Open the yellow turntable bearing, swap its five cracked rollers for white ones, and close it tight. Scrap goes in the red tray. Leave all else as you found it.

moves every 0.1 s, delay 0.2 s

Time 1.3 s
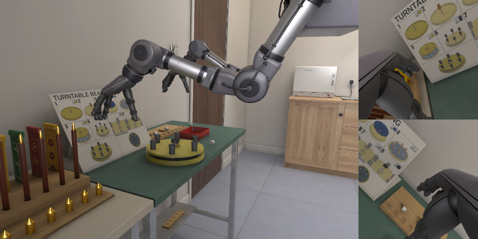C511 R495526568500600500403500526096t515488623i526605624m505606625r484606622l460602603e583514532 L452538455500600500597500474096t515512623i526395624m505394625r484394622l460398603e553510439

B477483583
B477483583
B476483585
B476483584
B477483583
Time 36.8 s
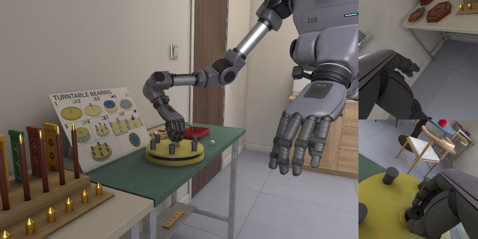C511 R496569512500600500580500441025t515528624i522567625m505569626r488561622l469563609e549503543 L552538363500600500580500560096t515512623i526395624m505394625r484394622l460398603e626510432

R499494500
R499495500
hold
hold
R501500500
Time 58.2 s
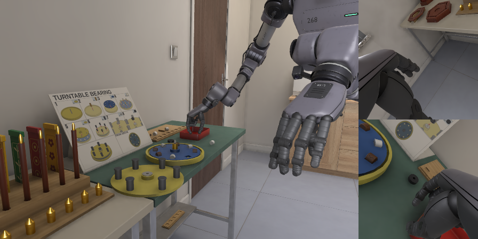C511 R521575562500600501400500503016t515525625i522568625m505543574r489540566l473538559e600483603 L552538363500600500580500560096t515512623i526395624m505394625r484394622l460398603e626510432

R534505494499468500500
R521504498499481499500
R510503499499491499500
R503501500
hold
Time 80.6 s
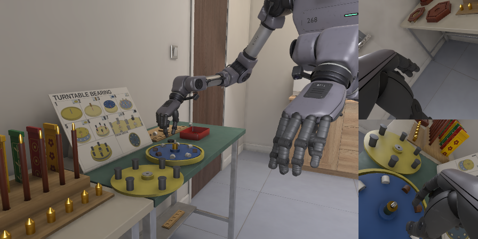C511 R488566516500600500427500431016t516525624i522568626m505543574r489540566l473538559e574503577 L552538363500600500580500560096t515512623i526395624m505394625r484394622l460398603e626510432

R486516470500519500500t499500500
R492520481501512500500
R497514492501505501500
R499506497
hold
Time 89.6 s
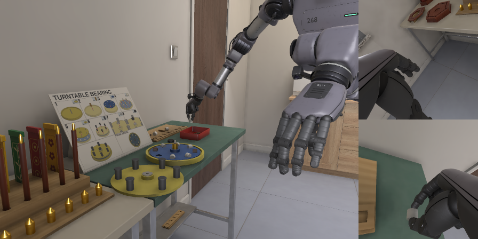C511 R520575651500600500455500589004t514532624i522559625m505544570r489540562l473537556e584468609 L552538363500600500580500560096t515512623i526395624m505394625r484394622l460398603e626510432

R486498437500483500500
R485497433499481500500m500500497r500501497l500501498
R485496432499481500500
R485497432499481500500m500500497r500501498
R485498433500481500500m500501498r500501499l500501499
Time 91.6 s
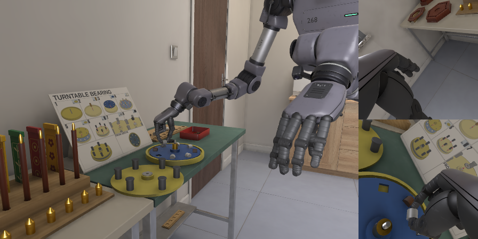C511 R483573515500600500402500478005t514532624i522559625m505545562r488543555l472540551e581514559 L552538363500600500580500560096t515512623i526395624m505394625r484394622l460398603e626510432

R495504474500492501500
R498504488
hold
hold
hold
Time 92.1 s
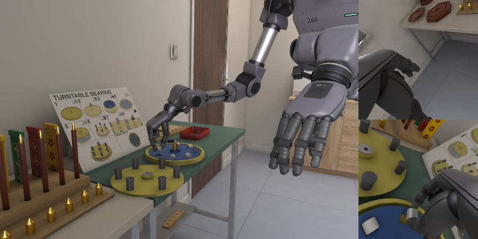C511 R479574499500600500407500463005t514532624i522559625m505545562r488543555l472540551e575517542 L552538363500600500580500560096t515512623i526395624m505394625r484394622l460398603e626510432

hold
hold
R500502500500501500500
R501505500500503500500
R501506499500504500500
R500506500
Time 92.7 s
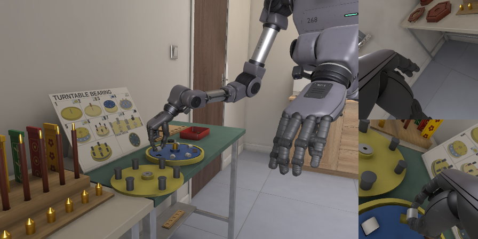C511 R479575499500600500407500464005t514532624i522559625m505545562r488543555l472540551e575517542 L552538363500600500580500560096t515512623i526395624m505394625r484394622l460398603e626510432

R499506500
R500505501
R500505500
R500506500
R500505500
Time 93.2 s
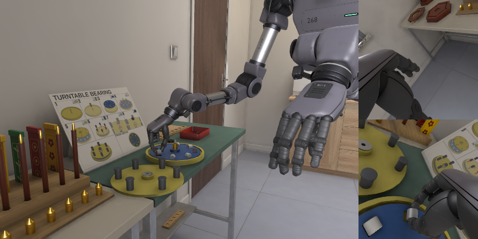C511 R479578499500600500406500467005t514532624i522559625m505545562r488543555l472540551e576517540 L552538363500600500580500560096t515512623i526395624m505394625r484394622l460398603e626510432

R500503500
hold
hold
hold
Rt502506498i500494498
Rt500501500i500499500
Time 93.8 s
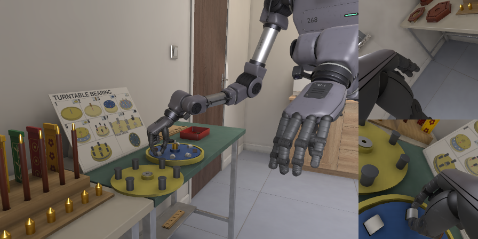C511 R479580499500600500406500467005t514532624i522559625m505545562r488543555l472540551e576517539 L552538363500600500580500560096t515512623i526395624m505394625r484394622l460398603e626510432

R500500500500499500500t500499500i500501500
hold
R500499500t500499500i500501500
Ri500501500
R500500500499499500500t500496500i500504500
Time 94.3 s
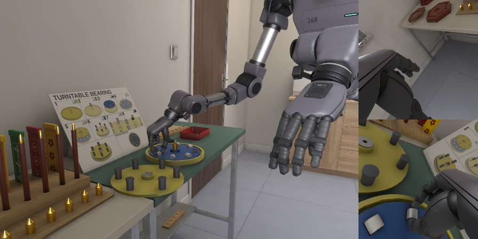C511 R479580499500600500406500466008t514530624i522561626m505545562r488543555l472540551e575517539 L552538363500600500580500560096t515512623i526395624m505394625r484394622l460398603e626510432

R500500500t500499500i500502500m500499503r500499502l500499502
R500498501500500500500t500496500i500505500m500499505r500499505l500499504
R500495500500502500500t501497500m500498507r500497506l500499504
R501486500m500499507r500498506l500499505
R503478501500503499500i500502500m500500506r500499505l500499504
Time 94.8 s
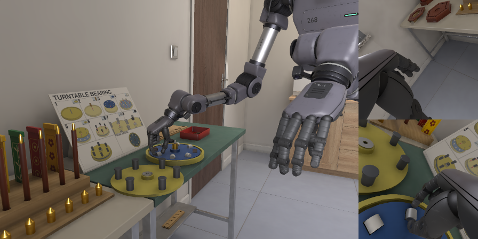C511 R479579499500600500406500465013t514527624i522566626m505544566r488542559l473539554e576517540 L552538363500600500580500560096t515512623i526395624m505394625r484394622l460398603e626510432

R514473505500509499500r500500504l500499503
R528474509500516500500m500500502l500500502
R547482515500526500500l500500501
R559491519500534499500
R563500520500537499500
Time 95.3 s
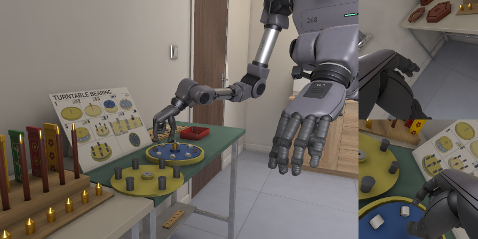C511 R487567501500600500402499482016t515525624i522568626m505543574r489540566l473538559e582518544 L552538363500600500580500560096t515512623i526395624m505394625r484394622l460398603e626510432

R558508519501534500500
R542517514501525500500
R525522508501515499500
R511516504500507499500
R503506501500502500500
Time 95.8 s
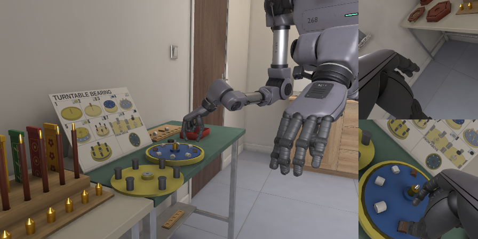C511 R515570509500600500407500536016t515525624i522568626m505543574r489540566l473538559e609521540 L552538363500600500580500560096t515512623i526395624m505394625r484394622l460398603e626510432

hold
hold
R500507500
R500514501
R500515501
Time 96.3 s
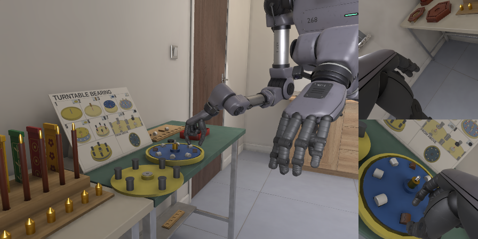C511 R516573510500600500408500539016t515525624i522568626m505543574r489540566l473538559e611521539 L552538363500600500580500560096t515512623i526395624m505394625r484394622l460398603e626510432

R500512500t500501500i500498500
R500507500t500504500i500495500
R500503500t500508500
Rt500504500i500495500
R500501500t500503500i500495500
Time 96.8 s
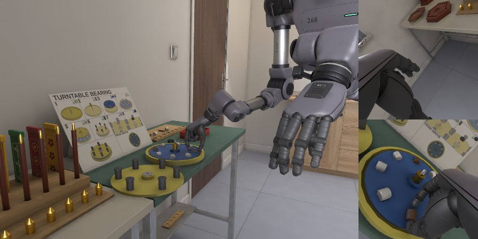C511 R516579510500600500408500539012t515527624i522565626m505543574r489540566l473538559e611521539 L552538363500600500580500560096t515512623i526395624m505394625r484394622l460398603e626510432

Rt500503500i500495500
Ri500499500
R500498500i500496498
R500491500t501506498i499492497m500500498r500500498l500500498
R500484501t501510497i499488496m500500497r500500497
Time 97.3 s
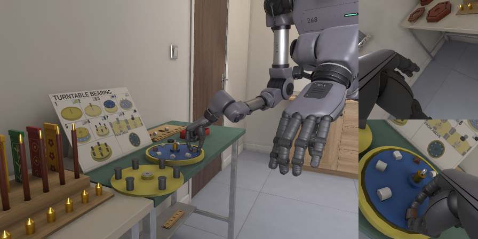C511 R516580510500600500408500539006t515531625i522561626m505543574r489540566l473538559e611521539 L552538363500600500580500560096t515512623i526395624m505394625r484394622l460398603e626510432

R500483504500502500500m500500497r500500497l500500497
R499487510500505500500t502511497m500500497r500500497
R499493523500511500500m500500497r500500497l500500498
R498497538500517500500m500500497r500500497l500500498
R498499551500524499500
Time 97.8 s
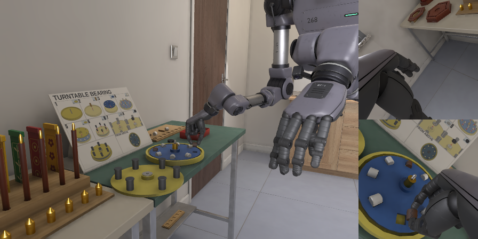C511 R516573513500600499410500544004t514532624i522559625m505543570r489540562l473538556e611520541 L552538363500600500580500560096t515512623i526395624m505394625r484394622l460398603e626510432

R497498559501528499500m500500497r500501497l500501498
R497496562501530500500
R497495563501530500500m500500497r500501498l500501498
R497496564501530500500
R496498565501531499500m500501498r500501499l500501498
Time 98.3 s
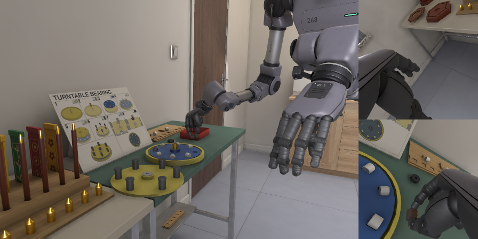C511 R516572541500600499440500580004t514532624i522559625m505543566r488541557l473539553e604517560 L552538363500600500580500560096t515512623i526395624m505394625r484394622l460398603e626510432

R497500563500530499500
R497501562500529500500
R497502559501528500500
R497502551501525499500
R498502536500518499500
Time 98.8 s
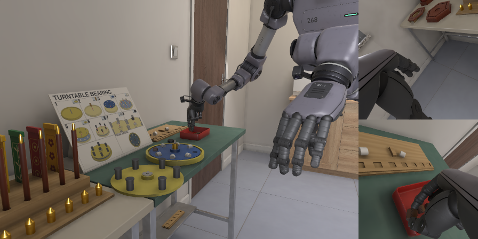C511 R516571575500600499490501599005t514532624i522559625m505544563r488542556l472540551e590501586 L552538363500600500580500560096t515512623i526395624m505394625r484394622l460398603e626510432

R499501522500511500500
R501501511
hold
hold
hold
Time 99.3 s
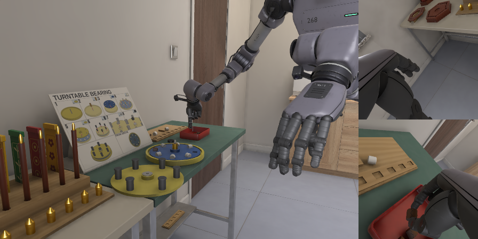C511 R516572589500600500514500599005t514532624i522559625m505544563r488542556l472540551e582490595 L552538363500600500580500560096t515512623i526395624m505394625r484394622l460398603e626510432

hold
R500512500
R501522501t502509498i499492498r500501499
R503523499t501503499i500497499r500501500
R501517500t500499500i500500499r500499500
R500510500i500500499r500499501
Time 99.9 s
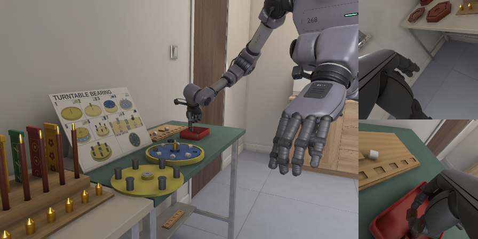C511 R517578589500600500513500599005t514532624i522560626m505544563r488543556l472540551e583495591 L552538363500600500580500560096t515512623i526395624m505394625r484394622l460398603e626510432

R500504500t500499500i500501500
Rt500499500i500501500
Rt500497500i500503500
Rt500497500i500503500
Ri500504500m500499503r500499502l500499502
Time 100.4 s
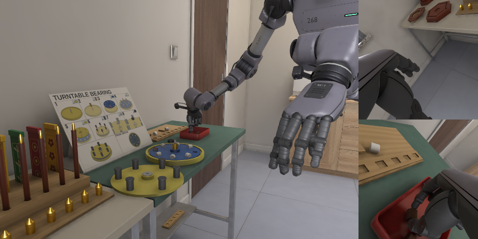C511 R517582589500600500513500599008t514529624i522561625m505544563r488542557l472540551e585499587 L552538363500600500580500560096t515512623i526395624m505394625r484394622l460398603e626510432

Rt501499500m500500506r500499505l500499504
Rm500500506r500499505l500499504
Rm500500506r500499506l500499505
Rm500499505l500499504
Rr500500503l500499504
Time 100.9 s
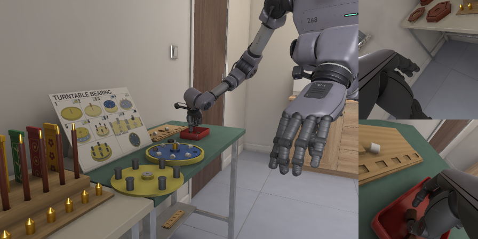C511 R517582589500600500513500599013t515527624i522566625m505544569r489541562l473538555e585499587 L552538363500600500580500560096t515512623i526395624m505394625r484394622l460398603e626510432

Rm500500502
R500496500t500498500i500502500r500500501
R500487500
R497481500500499500500
R489484500500495500500
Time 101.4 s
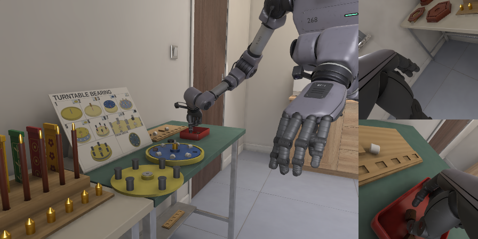C511 R517580589500600500513500599014t515526624i522567625m505543574r489540566l473537560e585499588 L552538363500600500580500560096t515512623i526395624m505394625r484394622l460398603e626510432

R477491499500487500500
R460496497500478500500
R445498497500470500500
R436498497500465500500
R435498497500463500500
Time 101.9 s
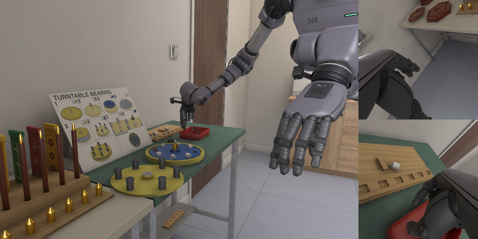C511 R504575589500600500490500599016t515525624i522568625m505543574r489540566l473537560e580495590 L552538363500600500580500560096t515512623i526395624m505394625r484394622l460398603e626510432

R437501497500463501500
R445503497500469501500
R461504498500478502500
R477503499500487502500
R492502500500494501500
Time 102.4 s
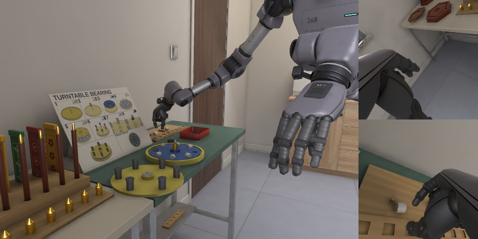C511 R473575589501600500435501576016t515525624i522568625m505543574r489540566l473537560e568498580 L552538363500600500580500560096t515512623i526395624m505394625r484394622l460398603e626510432

hold
hold
R500508500500495500500
R500515500500491500500
R500516499500493500500
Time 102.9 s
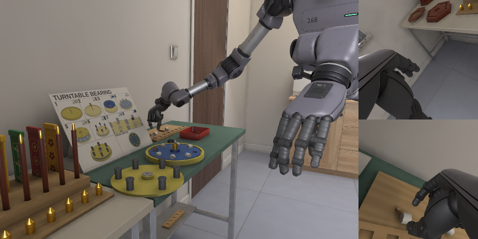C511 R470576589500600500429500570016t515525624i522568625m505543574r489540566l473537560e565499577 L552538363500600500580500560096t515512623i526395624m505394625r484394622l460398603e626510432

R500511500t500502500
R499507500t500505500i500496500
R500504500t500505500i499493500
Rt500505500
Rt500504500
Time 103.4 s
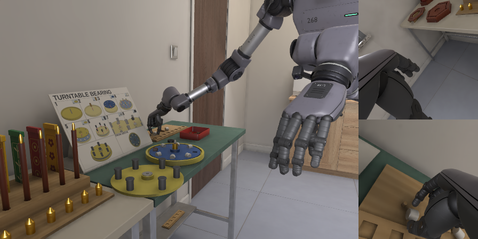C511 R469582589501600500423501564011t515528624i522566625m505543574r489540566l473537560e564501574 L552538363500600500580500560096t515512623i526395624m505394625r484394622l460398603e626510432

Rt500499500i500499500
Rt501503499i500496499m500500499r500500499l500500499
R500498500t501508497i499492497m500500497r500500497l500500498
R500489501t501511497i499490497l500500497
R500481499500499501500m500500497r500500497
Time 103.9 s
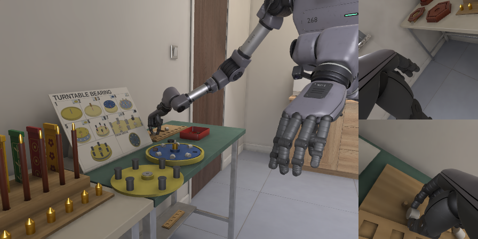C511 R470582589500600500423500564008t515530624i522561625m505543574r489540566l473537559e564501573 L552538363500600500580500560096t515512623i526395624m505394625r484394622l460398603e626510432

R504483494500495500500m500500497r500500497l500500498
R510490484500489500500t502510497i499490496m500500497l500500498
R520496469500479500500m500500497r500500497l500500498
R528499456500470500500m500500497l500500498
R533499448500465499500i499490497m500500497r500501497l500501498
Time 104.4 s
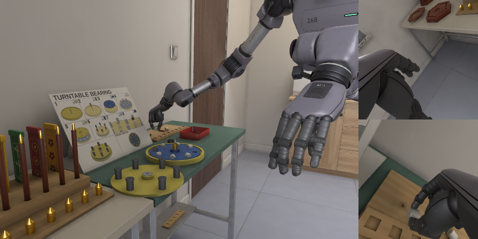C511 R472575584500600500416499555005t514532624i522560625m505544568r489540561l473537555e568498581 L552538363500600500580500560096t515512623i526395624m505394625r484394622l460398603e626510432

R536498443499460499500
R538497440499458500500m500501497r500501498l500501498
R538497441499459500500
R537497441499460499500
R537496440499458499500r500502499l500501499
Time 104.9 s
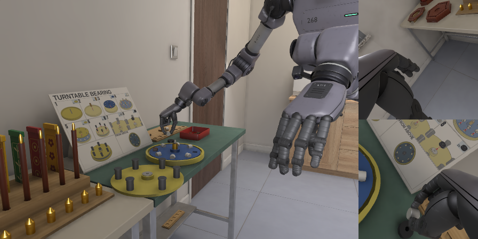C511 R489574555500600501400500491005t514532624i522560625m505544564r488541557l473538552e581496590 L552538363500600500580500560096t515512623i526395624m505394625r484394622l460398603e626510432

R537496441499459499500
R537497442499460500500
R535500444499461500500
R531503449499464499500
R522504462499474499500
